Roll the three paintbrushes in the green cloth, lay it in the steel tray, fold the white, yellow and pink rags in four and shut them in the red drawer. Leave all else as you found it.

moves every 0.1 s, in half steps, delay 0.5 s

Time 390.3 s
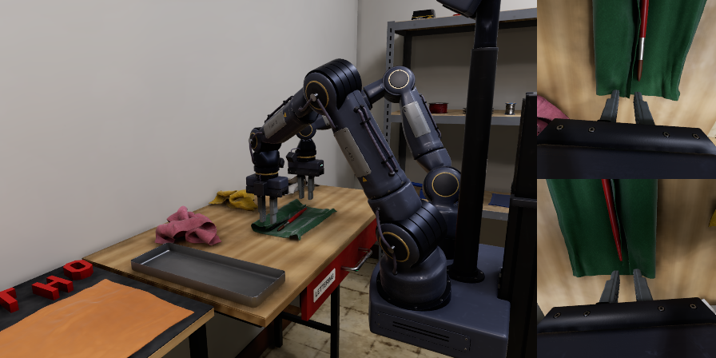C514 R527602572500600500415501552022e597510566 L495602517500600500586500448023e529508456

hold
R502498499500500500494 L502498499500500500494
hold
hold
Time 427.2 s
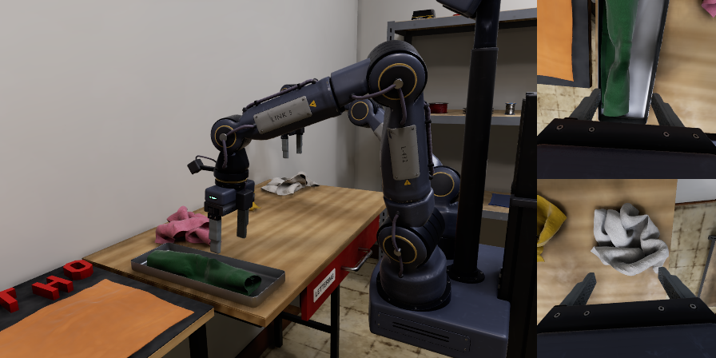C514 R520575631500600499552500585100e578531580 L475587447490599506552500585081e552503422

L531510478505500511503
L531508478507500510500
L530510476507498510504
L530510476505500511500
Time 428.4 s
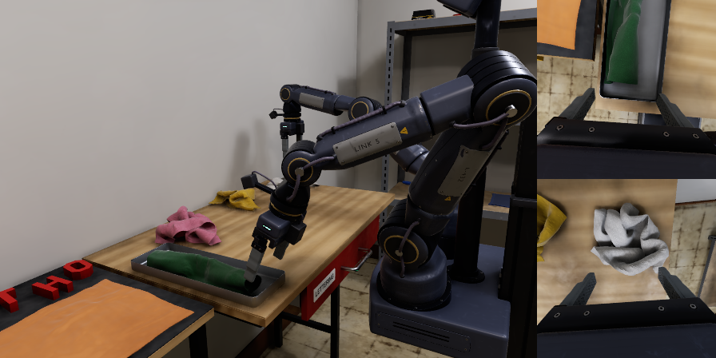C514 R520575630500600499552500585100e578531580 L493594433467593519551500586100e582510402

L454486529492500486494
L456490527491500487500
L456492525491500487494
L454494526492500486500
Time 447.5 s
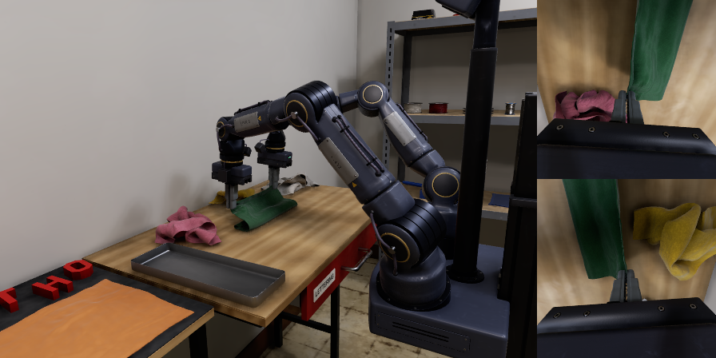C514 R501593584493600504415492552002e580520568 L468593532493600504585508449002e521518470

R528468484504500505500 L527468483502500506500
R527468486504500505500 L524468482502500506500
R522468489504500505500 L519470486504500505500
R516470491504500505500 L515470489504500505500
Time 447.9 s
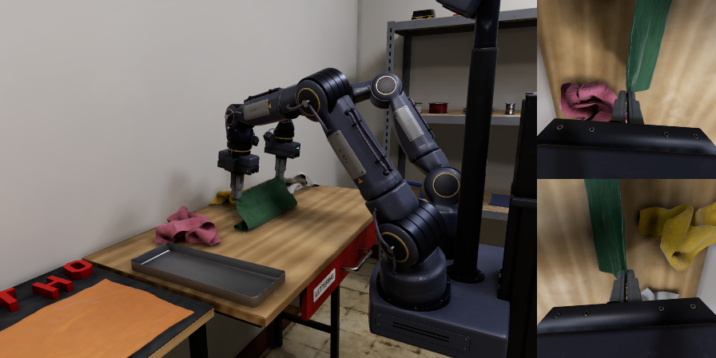C514 R507583581487599507416485552002e591512565 L474583528488599508585515449002e528510462

R508472497504500505500 L506470495504500505500
R503470500504500505500 L502470499503500508500
R498468501505500506500 L498470501503500508500
R497470502505500506500 L498470501505500506500
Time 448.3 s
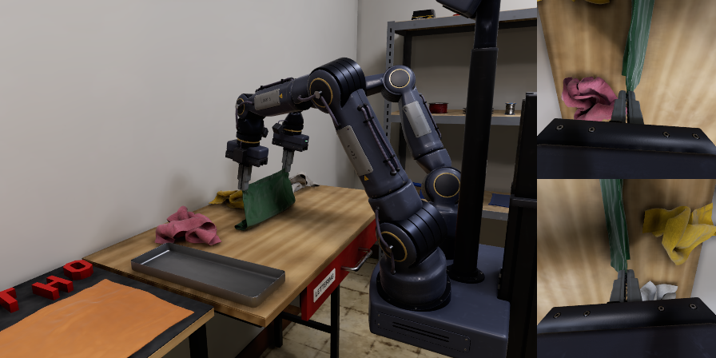C514 R512577578484598509416481551002e597509563 L478577525484598509584519449002e532507457

R497470502505500506500 L496468501505500506500
R497470502503500508500 L496470501503500508500
R497470502503500508500 L497472502503500508500
R497472502505500506500 L497472502505500506500
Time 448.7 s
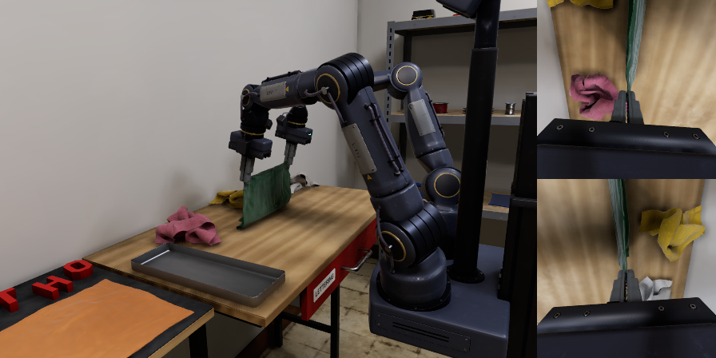C514 R513571578480597512417477551002e602507562 L479571524480597512583524449002e535505453

R497474502505500506500 L496472501505500506500
R498474501505500506500 L497474500505500506500
R501474502504500505500 L500476500504500505500
R500474500504502505500 L500476500502498506500
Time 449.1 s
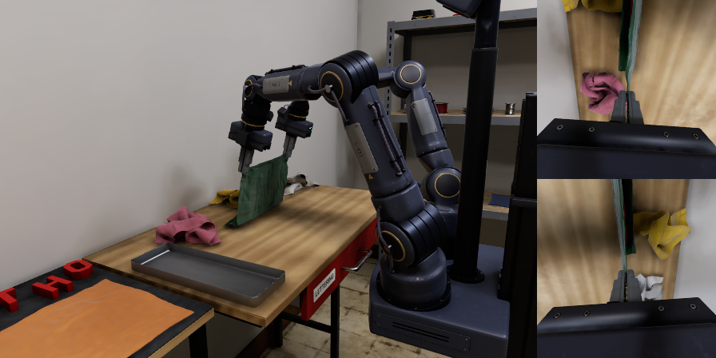C514 R512565578475596514418471550002e604506561 L478565525475596515582529450002e537504451

R500476500504502505500 L500476500502498506500
R502478499504500505500 L500476500504500505500
R503478500504500505500 L502476499504500505500
R501478502504500505500 L502478499504500505500
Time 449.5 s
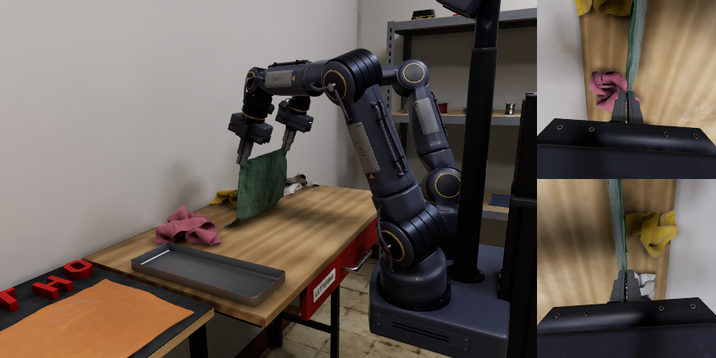C514 R511559579471594517419466549002e606505560 L477559525471594518580534451002e538504450

R500478500504500505500 L502480499504500505500
R500478500504500505500 L499480498502500506500
R502480499504500505500 L500480497502500506500
R502482499504500505500 L502482499
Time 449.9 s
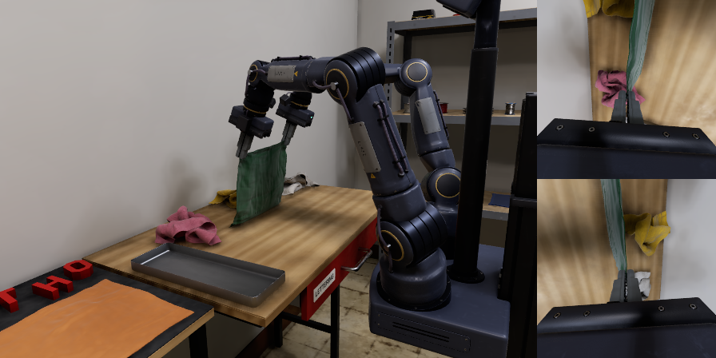C514 R510554579467592520421462548002e608504560 L477553525467592520579539453002e540503448

R502488499 L502488499502500503500
hold
hold
L502498499
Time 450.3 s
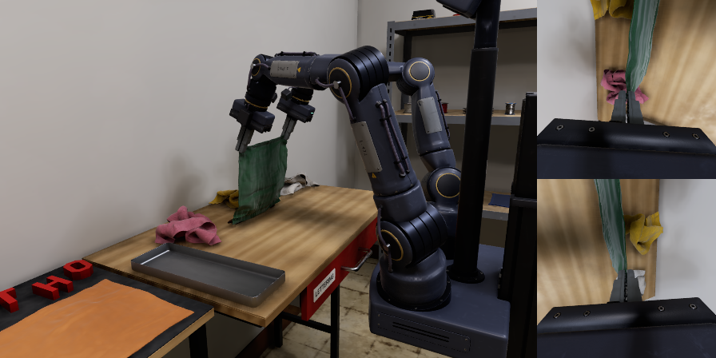C514 R510550579465591522422458548002e609504559 L477550525464591522578542453002e541503447

hold
hold
hold
hold
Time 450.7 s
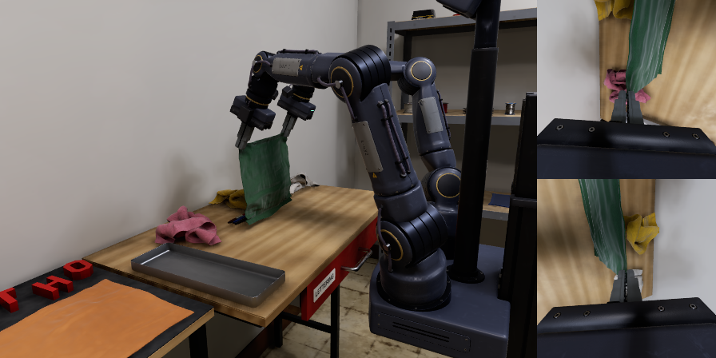C514 R510548579463590523423457547002e610504559 L477548525462590523577544454002e541502446

hold
hold
hold
hold
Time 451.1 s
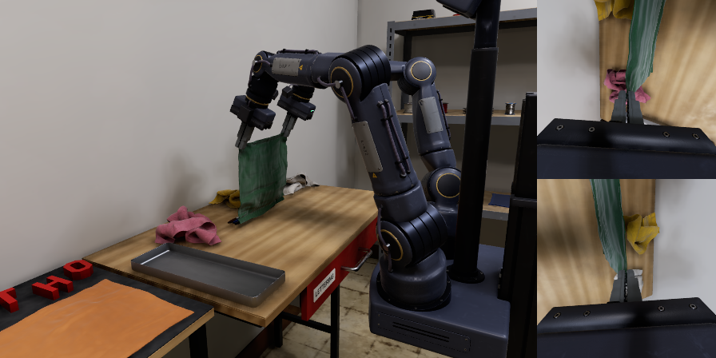C514 R510548579463590523423457547002e610504559 L477548525462590523577544454002e541502446

hold
hold
hold
hold
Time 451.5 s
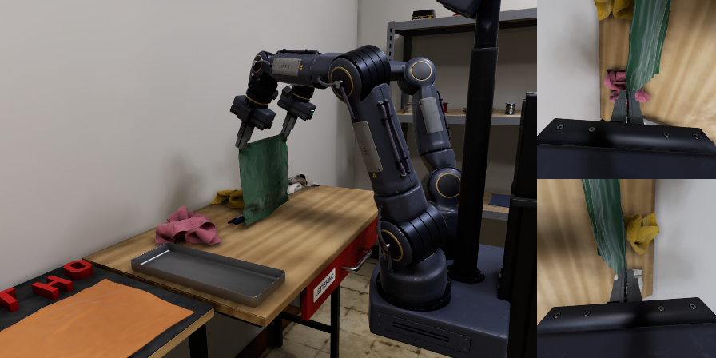C514 R510548579463590523423457547002e610504559 L477548525462590523577544454002e541502446

hold
hold
hold
hold
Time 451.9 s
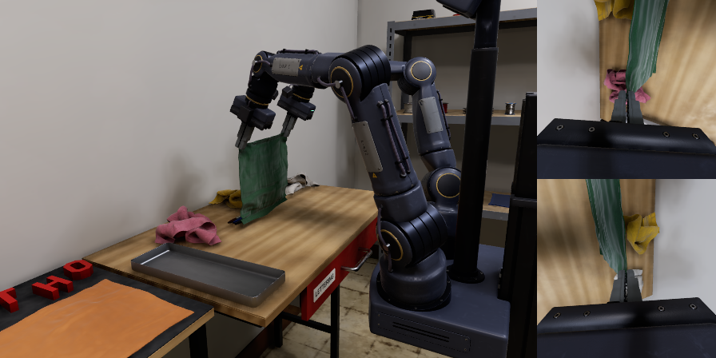C514 R510548579463590523423457547002e610504559 L477548525462590523577544454002e541502446

hold
hold
R520496490 L519496489499500498500
R537492480499500498500 L537492480
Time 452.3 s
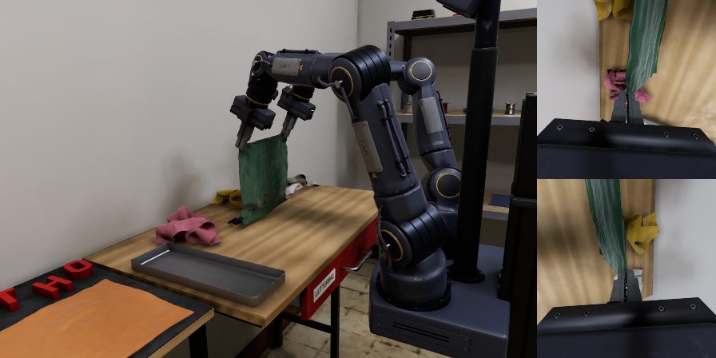C514 R510548579463590523423457547002e610504559 L477548525462590523577544454002e541502446

R547488476 L548490475499500498500
R544492475499500498500 L546492474
R542494477499500498500 L544494473499500498500
R546494474499500498500 L546494471499500498500
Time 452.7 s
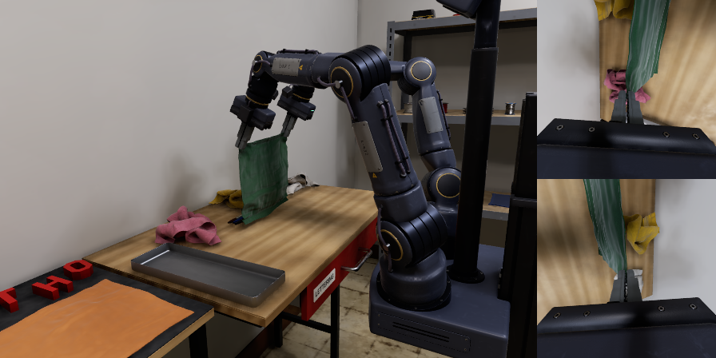C514 R510548579463590523423457547002e610504559 L477548525462590523577544454002e541502446

R547496473498500497500 L547494473499500498500
R549496472 L550496471498500497500
R552498470498500497500 L554498468496500495500
R558498465499500496500 L558498465496500495500
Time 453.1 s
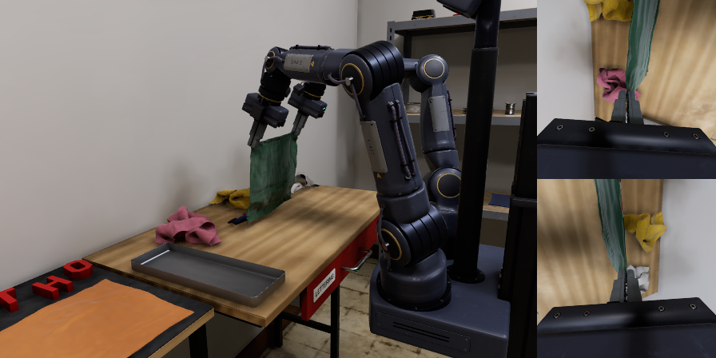C514 R521546573464591522423458547002e620502557 L488546519464591522578542453002e546501438

R565498460498500494500 L563500461496500495500
R568498458496500495500 L568500458496500495500
R569500459496500495500 L570500457496500495500
R567500459498500494500 L567500459496500495500
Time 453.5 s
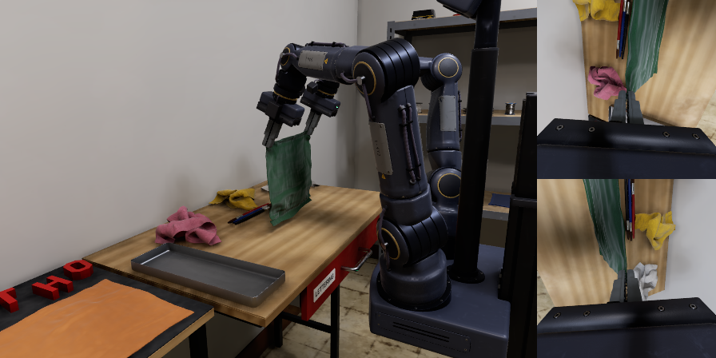C514 R530546568465591521422460548002e627502556 L497546514465591521578541453002e549501432

R562500462498500494500 L562500462496500495500
R554500468496500495500 L554500468496500495500
R540502476495500494500 L540500476498500494500
R524504485 L524504485498500494500
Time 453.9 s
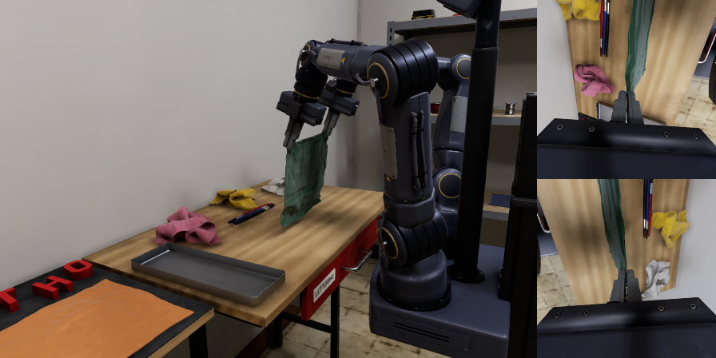C514 R544546560468593519421463549002e638503555 L511546506468593519580537452002e553502422

R510518493498500494500 L510518493496500495500
R502534499495500494500 L500536500495500494500
R495552504495500494500 L492552503495500494500
R490558507496500495500 L491558504496500495500
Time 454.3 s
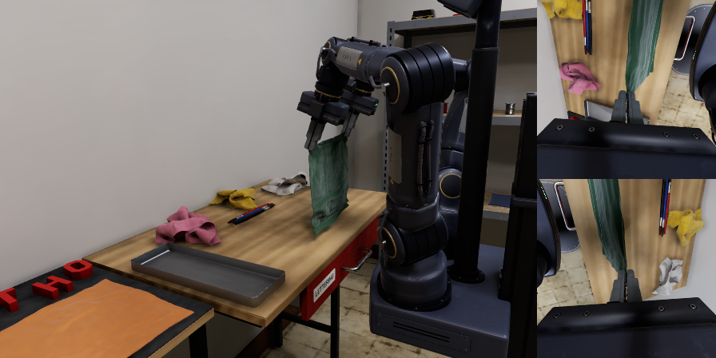C514 R556546552472594517420467549002e648505554 L524546498471594517581533451002e556505414

R487556509496500495500 L486556508496500495500
R481550511498500494500 L479550513498500494500
R471548518498500494500 L471548518498500494500
R464546522496500495500 L465544520498500497500
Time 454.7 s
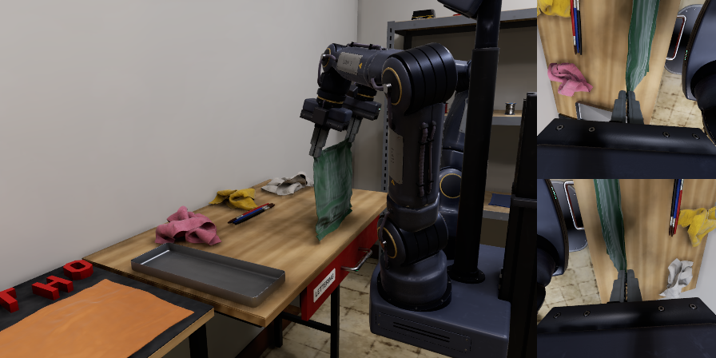C514 R558552551476596514418472550002e649505554 L525552497476596514582528450002e556505413

R459544525496500495500 L459544522498500497500
R457542526498500497500 L456542525496500495500
R457542526498500497500 L456542525496498495500
R460544527498500497500 L459544525498500497500
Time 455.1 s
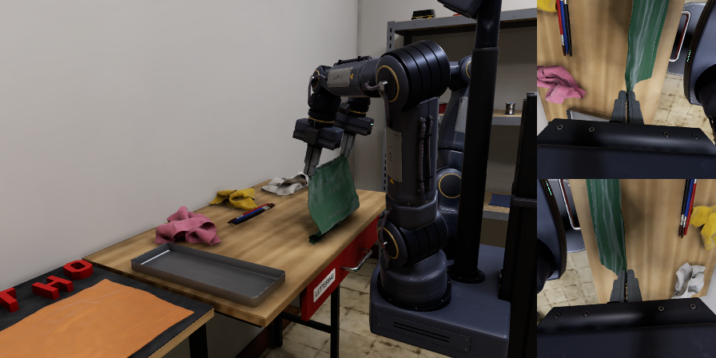C514 R554564553480597512417477551002e644504554 L521564500480597512583523450002e555504417

R460542524496500495500 L460542524498500497500e480496554
R460544524498500494500 L459542522496500495500
R462544525498500494500 L460542524498500494500
R462544523496500495500e440510506 L459544522498500494500
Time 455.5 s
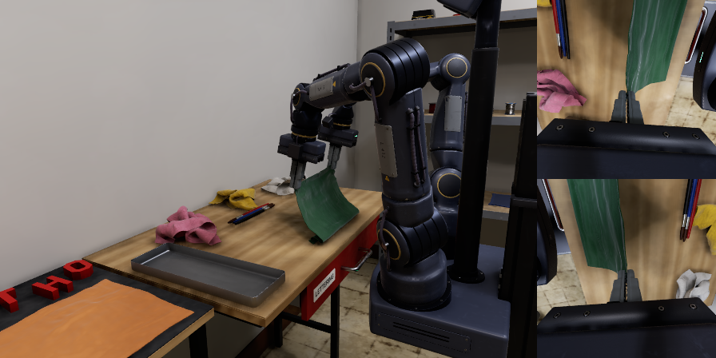C514 R545574559484598509416481551002e633502556 L512574505484598509584519449002e551502427

R462542523496500495500 L462542523496500495500
R460540524496500495500 L462540523496500495500
R463538524496500495500 L462538523496500495500
R464536522498500494500 L464538522496500495500
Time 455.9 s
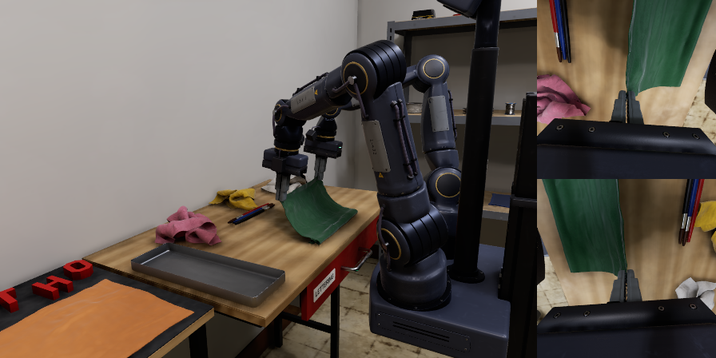C514 R535584565488599507415486551002e619502558 L503583511488599507585514449002e546501439

R466532522499500496500 L465532520498500497500
R468532521498500497500 L467530519498500497500
R470528520498500497500 L469528518498500497500
R469526518498500497500 L469526518498500497500
